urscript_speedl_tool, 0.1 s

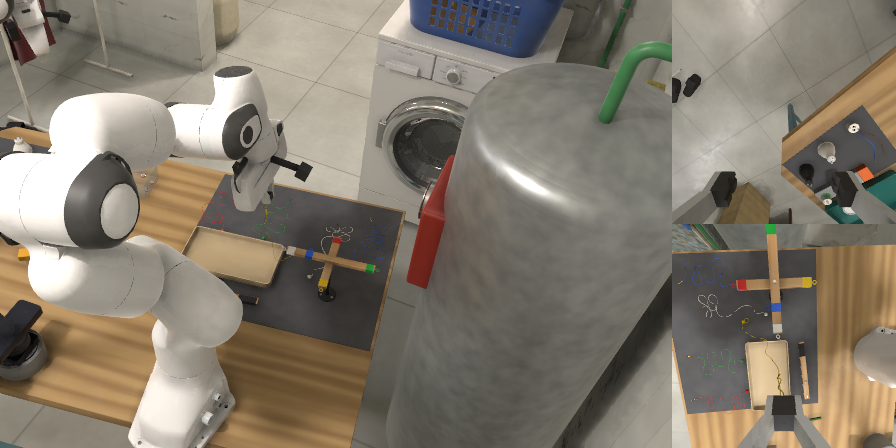R -75 937 981, 22 97 -11, -29 -5 -96, 0. L -735 991 1563, 4 100 5, 55 2 -83, 80. Camera 1218, 5 72 70, 100 -7 0

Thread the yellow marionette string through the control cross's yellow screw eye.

speedl(in_tool([0.056, -0.169, -0.185, 0.28, 0.06, -0.61]), a=5) # right
rq_move(255) # right
speedl(in_tool([0.000, 0.000, 0.000, 0.00, 0.00, 0.00]), a=5) # left
rq_move(0) # left
